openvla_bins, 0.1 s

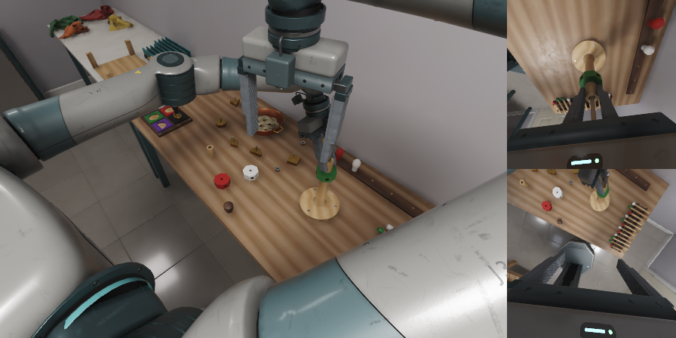R 58 -50 455, 5 68 74, 85 36 -39, 128. L 223 -15 802, 29 83 48, 76 -51 41, 29. Base. Camera 803, -5 -67 -74

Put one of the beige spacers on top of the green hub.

128 128 128 128 128 128 255 128 128 128 128 128 128 0 128 128 128
